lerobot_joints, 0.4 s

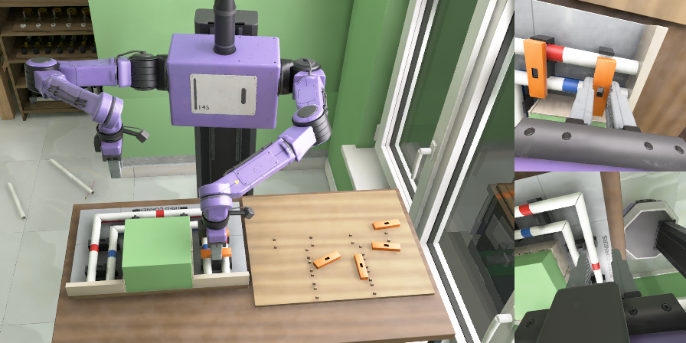R joints 116 78 81 127 61 124 -89, 384 -288 203, 0 -1 -100, -99 -11 0, 31. L joints 101 5 69 63 -43 -92 -3, 577 -1 90, 0 0 -100, 99 11 0, 21. Torso joints 701. Base. Camera 1578 57 1349, -72 3 -69, 0 100 4
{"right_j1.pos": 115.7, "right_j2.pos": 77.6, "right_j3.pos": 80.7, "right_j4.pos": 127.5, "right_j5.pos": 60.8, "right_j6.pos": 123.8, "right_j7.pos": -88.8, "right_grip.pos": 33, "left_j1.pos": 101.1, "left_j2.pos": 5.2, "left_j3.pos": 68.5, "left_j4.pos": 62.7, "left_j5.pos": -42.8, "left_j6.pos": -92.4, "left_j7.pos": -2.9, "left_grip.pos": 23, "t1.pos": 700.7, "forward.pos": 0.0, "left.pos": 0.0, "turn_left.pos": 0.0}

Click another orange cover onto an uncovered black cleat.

{"right_j1.pos": 115.7, "right_j2.pos": 77.6, "right_j3.pos": 80.7, "right_j4.pos": 127.5, "right_j5.pos": 60.8, "right_j6.pos": 123.8, "right_j7.pos": -88.8, "right_grip.pos": 33, "left_j1.pos": 100.3, "left_j2.pos": 5.2, "left_j3.pos": 68.4, "left_j4.pos": 62.3, "left_j5.pos": -43.2, "left_j6.pos": -91.8, "left_j7.pos": -3.5, "left_grip.pos": 0, "t1.pos": 700.6, "forward.pos": 0.0, "left.pos": 0.0, "turn_left.pos": 0.0}
